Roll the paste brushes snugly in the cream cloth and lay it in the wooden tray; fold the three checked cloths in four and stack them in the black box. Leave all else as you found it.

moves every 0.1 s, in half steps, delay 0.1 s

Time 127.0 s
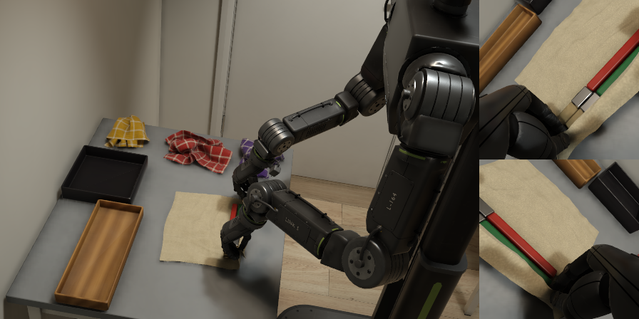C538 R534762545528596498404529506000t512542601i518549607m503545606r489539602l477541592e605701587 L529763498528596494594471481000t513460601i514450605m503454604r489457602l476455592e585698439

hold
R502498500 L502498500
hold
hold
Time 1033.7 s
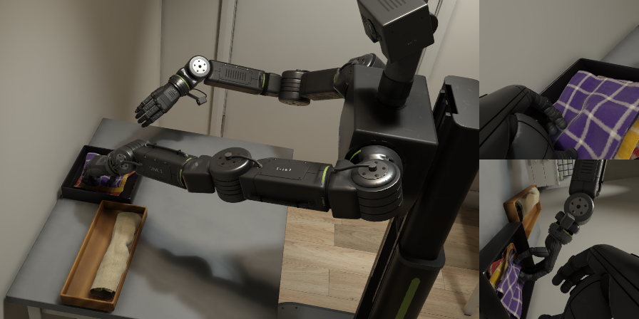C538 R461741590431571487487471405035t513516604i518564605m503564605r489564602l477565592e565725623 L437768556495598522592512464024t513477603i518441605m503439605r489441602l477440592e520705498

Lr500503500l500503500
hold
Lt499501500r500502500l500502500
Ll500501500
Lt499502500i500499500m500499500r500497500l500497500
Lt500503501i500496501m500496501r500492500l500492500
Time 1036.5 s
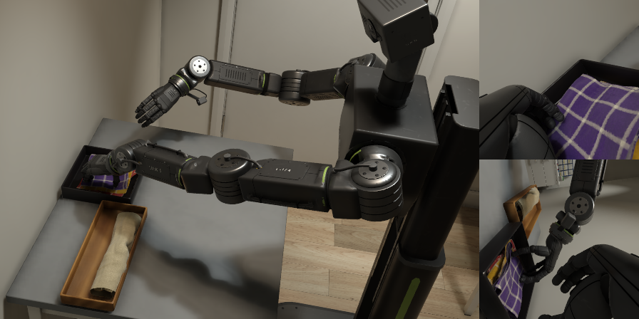C538 R461741590431571487487471405035t513516604i518564605m503564605r489564602l477565592e565725623 L437767556495598522592512464055t512496604i518429606m503429605r489429602l477427592e519705496

L507460491t501488500i500504500m501503500l500505499
L509456491t500498500i500499500m500498500r500498500l500497499
L512452485502502502500t500502500r500495500l500496500
L516446479504502504500t500505500i500496500m500496500r500494500l500495500
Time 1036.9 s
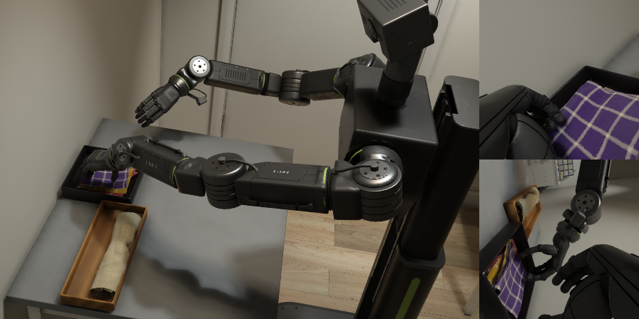C538 R461741590430571487488471405035t513516604i518564605m503564605r489564602l477565592e565725623 L437762555495598522592512464046t513490605i518431606m504430605r489432602l477430592e516702489

L523442470504502504500t500503500
L530438465504502504500t500502500i500498500l500498500e476458415
L534438461504502504500m500499500
L538440460504502504500t500502500i500498500m500498500r500498500l500499500
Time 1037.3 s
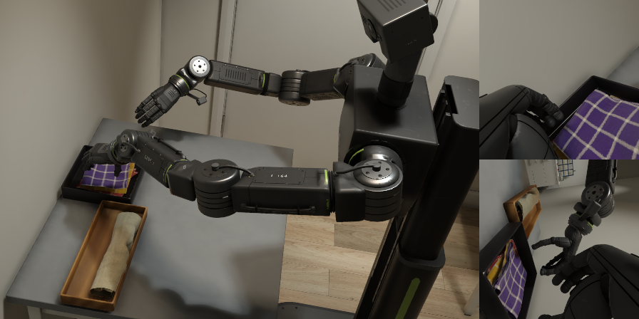C538 R461741590431571487488471405035t513516604i518564605m503564605r489564602l477565592e565725623 L440753552493597523592515463055t513495605i518427606m504426605r489426602l477424591e512697476

L540444458504504504500
L540448458502504504500t500502500i500498500l499497499
L540450458502504504500m500499500
L543452456502504504500t500502500m500498500r500498500
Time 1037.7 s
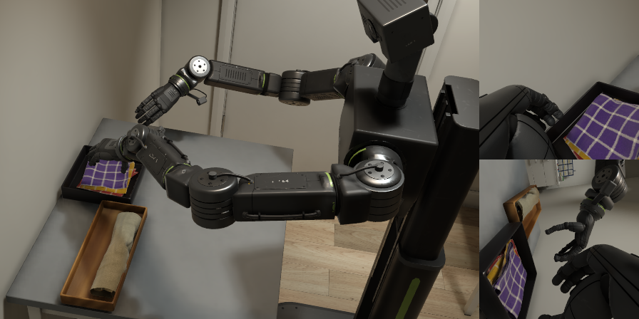C538 R461741590430571487488471405035t513516604i518564605m503564605r489564602l477565592e565725623 L445744545491596525591519462059t513496605i518425606m504425605r489424602l477423591e510691463

L545456456502504504500
L547458454500504504500t500502500i500498500m500498500l500499499
L549460453500504504500e513476435
L553462451500504504500t500502500m500499500r500498500l500498499e517476431
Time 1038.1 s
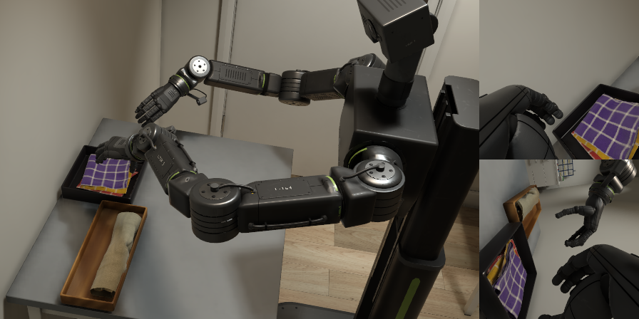C538 R461741589431571487488471405035t513516604i518564605m503564605r489564602l477565592e565725623 L452737539488596526589521461062t512498605i518423606m503423605r489423603l477422591e511688451

L555464451502504504500m500499500e519478434
Re496494504 L553468455502504504500
L537480468
hold
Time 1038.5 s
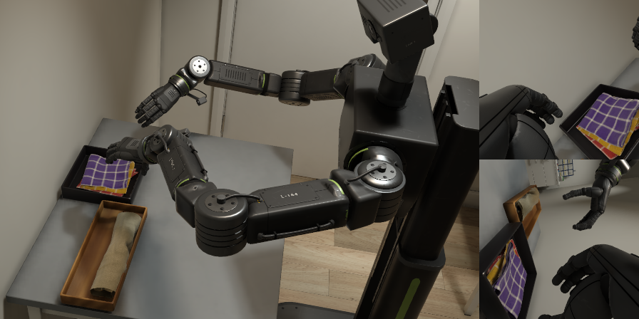C538 R461741589431571487488471405035t513516604i518564605m503564605r489564602l477565592e565725624 L459732532486596526588524459065t512500605i518422606m503422605r489421603l477420590e514684440

L509496493
hold
hold
hold
hold
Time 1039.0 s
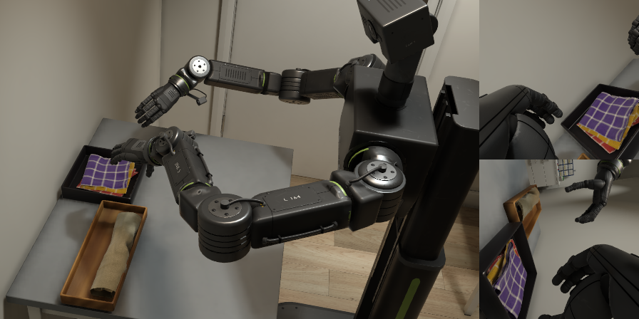C538 R461741589431571487487471405035t513516604i518564605m503564605r489564602l477565592e565724624 L462730529486595526588524458066t512500605i518422606m503422605r489421603l477420590e515684437

hold
L500500500
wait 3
R520492504500502498500t500499500i500501500r500501500l500501500 L514498481t500501500i500498499m500499500r500499500l500499500
R537486510500502496500t500497500i500502500m500502500r500503500l500503500 L526498464500498502500t500502500i500497499m500497500r500498500l500498499
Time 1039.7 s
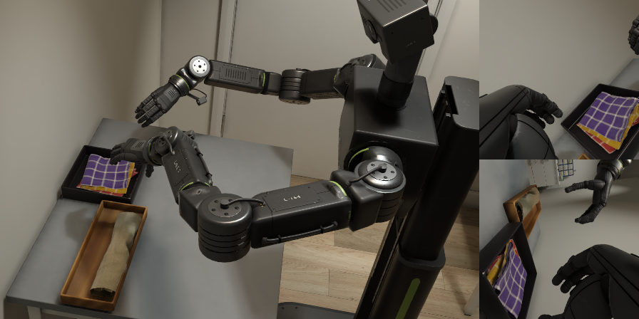C538 R461741589431571487487471405035t513516604i518564605m503564605r489564602l477565592e565724624 L462731530486595526588524458066t512500605i518422606m503422605r489421603l477420590e515684438

R553480513500504496500t500494500i500505500m500506500r500506500l500505500 L537496451t500502500
R559478516502504496500t500498500i500502500m500502500r500502500l500502500 L542496446498496502500t500502500i500497500m500497500r500497500l500499499
R561478516502504496500t500494500i500506500m500506500r500506500l500506500 L544494444498496502500t500502500
R559478518500504496500t500498500i500502500m500502500r500502500l500502500 L542496444t500502500i500498500m500498500r500498500l499496498
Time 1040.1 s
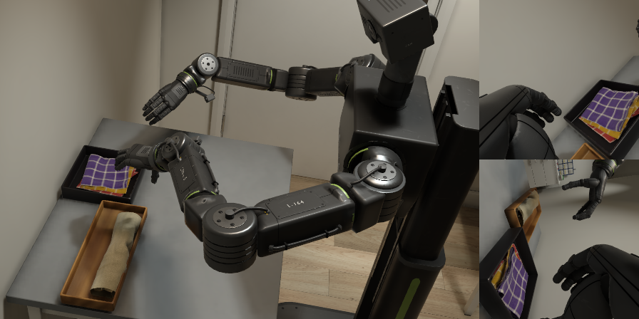C538 R467738591432572489485471405043t512512604i518567605m503568606r489568602l477569592e571723629 L466730524485595526588525459071t512502605i518419605m503419605r489418603l477420590e518684431

R559480518501504494500t500493500i500507500m500507500r500507500l500506499 L542496444500498502500
R559480516501504494500t500498500i500502500m500502500r500501500l500501500 L542496444500498502500t500502500i500498500m500498500r500498500l499495498
R559480516t500493500i500506500m500506500r500506500l500505499 L544496444500496502500
R559480516500504496500t500497500i500502500m500502500r500502500l500501500 L544496444t500502500i500498500m500498500r500497500l500496498
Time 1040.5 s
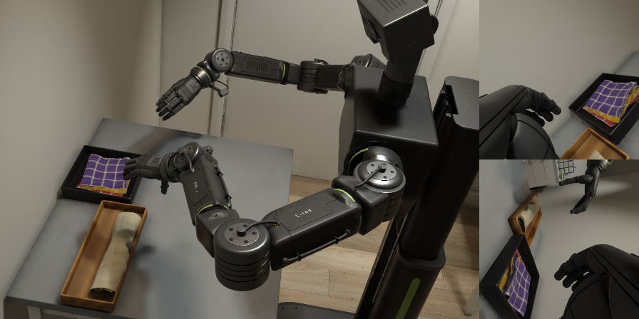C538 R476735595433574491482473406053t512506605i518573605m503573606r489573602l477575592e579720634 L473730515483595525588526460076t512505605i518416605m503416605r489416603l477419589e524684422

R559478518500504496500t500493500i500507500m501507500r500507500l500506498 L544496444500496502500m500498500l500498499
R559480518503504494500t500497500i500503500m501503500r500503500l500502499 L542496444t500502499i499498500m500497500r500498499l500498499
R559478518503504494500t500493500i500507500m500507500r500507500l500506497 L542496444498496502500m500498500e545494454
R559478518t500497500i500503500m500503500r500503500l500503498 L542496444t500502499i500499500m500498500r501498500e547490456
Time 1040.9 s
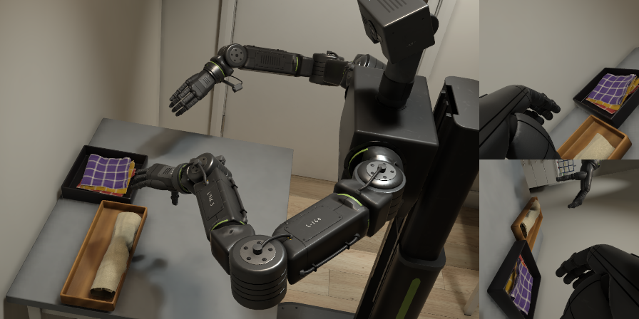C538 R485732597435575493479473406065t512500605i518578605m504578606r489579603l477579590e588715639 L479729506482595525589527462080t512507604i518414605m503414605r489413602l477415587e531685414

R559480518500504496500t500493500i500507500m500507500r500507500l500506497 L544496444i500499500l500499499
R559480518500504496500t500497500i499503500m500504500r500503500l499506497 L544496444500498500500r500499500
R559480518501504494500t501494499i500506499m500507500r500507499l500506497 L542496446500496502500t501502500i500498499m500498500r500498500l500498499
R557480516503504494500l499506497e550414525 L539496448
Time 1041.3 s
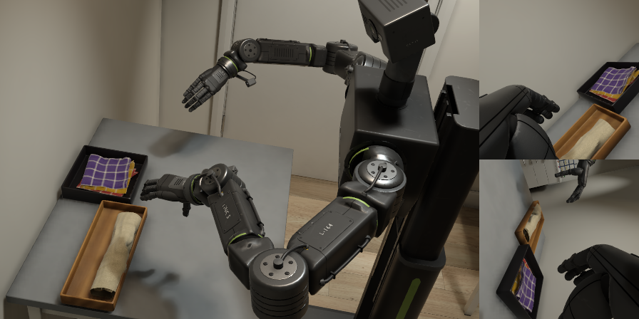C538 R494729601436577495476475406079t512494604i518586605m503585606r489585603l477581589e597707644 L486729497481595524589527463080t512509603i518413605m503412605r490411602l477415587e539684407

R541484510t500497499i500503499r500504500l499506497e532432517 L530498463r500499500
Re515456510 L518498478
Li500497499
hold
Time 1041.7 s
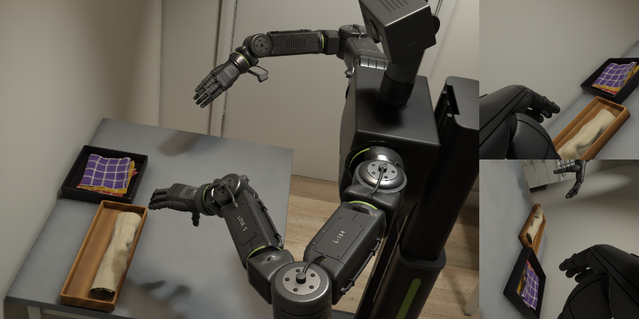C538 R501727603438578497474476406080t513490603i518589604m503589606r489591602l477587586e604696647 L491728491479595524589528465080t513511603i517414605m503410605r490410602l477412586e546684401

hold
hold
hold
hold
R504500500
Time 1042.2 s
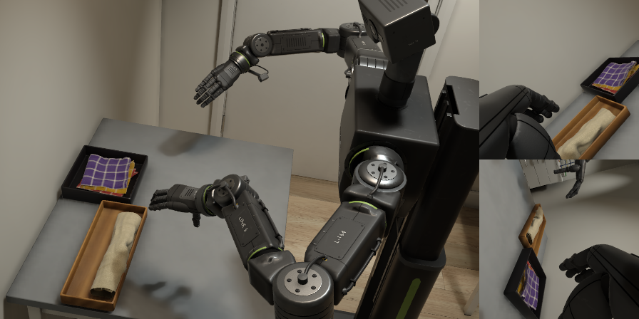C538 R502727603438579497474476406080t512490603i518589604m503589606r489590602l476588586e604695647 L491728490480595523589528465080t513511603i517412605m503410605r490410602l477412586e547683401

hold
hold
hold
hold
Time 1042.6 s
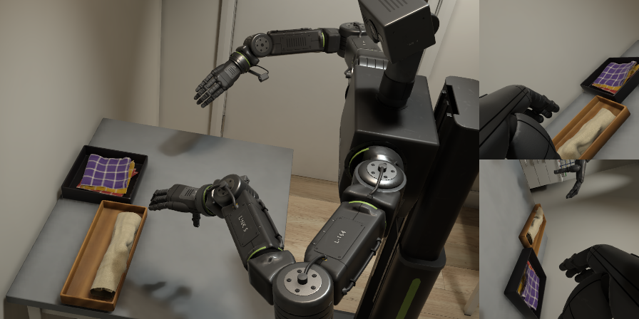C538 R502727603438579497474476406080t512490603i518589604m503589606r489590602l476588586e604695647 L491728490480595523589528465080t513511603i517412605m503410605r490410602l477412586e547683401

hold
hold
hold
hold
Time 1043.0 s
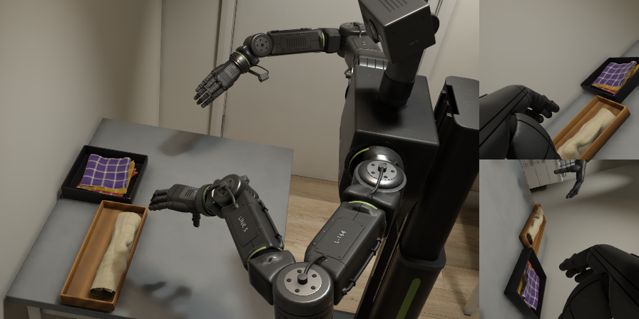C538 R502727603438579497474476406080t512490603i518589604m503589606r489590602l476588586e604695647 L491728490480595523589528465080t513511603i517412605m503410605r490410602l477412586e547683401

hold
hold
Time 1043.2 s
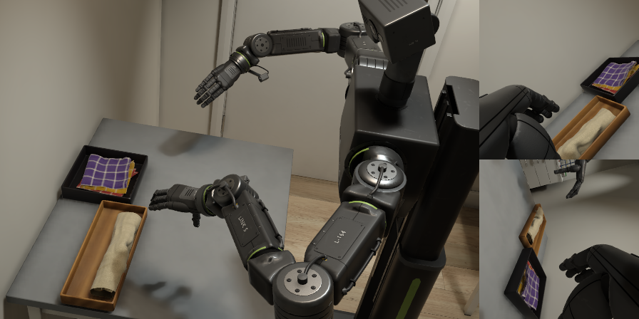C538 R502727603438579497474476406080t512490603i518589604m503589606r489590602l476588586e604695647 L491728490480595523589528465080t513511603i517412605m503410605r490410602l477412586e547683401

hold
hold
hold
hold
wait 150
done
